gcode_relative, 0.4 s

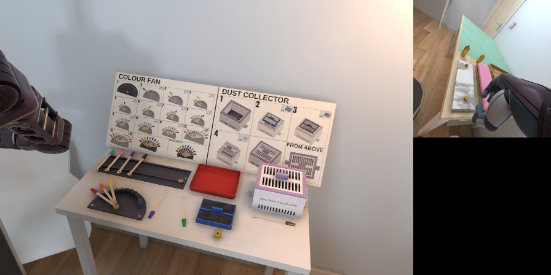R 388 33 103, -2 5 -100, -7 100 5, 8, tips 15 25 91, 15 54 92, 5 37 62, -8 34 56, -18 32 49. Base. Camera -502 -142 722, 63 -56 -55, -64 -76 5

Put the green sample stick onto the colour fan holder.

G91 G1 X-22.3 Y-40.7 Z-3.8 A-0.2 B-0.1 C-11.4 S7.7
